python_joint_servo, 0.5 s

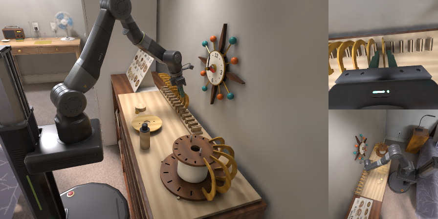R joints -22 42 83 -10 39 29, 638 133 148, 30 0 -96, 0 -100 0, 23. Torso joints 469. Base. Camera 196 -855 655, 28 82 -49, 95 -31 4
arm.servo_j([-0.376, 0.735, 1.449, -0.177, 0.683, 0.499])
arm.gripper.move(0.023)
torso.move(0.469)
base.move(0.000, 0.000, 0.000)

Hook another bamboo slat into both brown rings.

arm.servo_j([-0.375, 0.732, 1.446, -0.175, 0.691, 0.495])
arm.gripper.move(0.000)
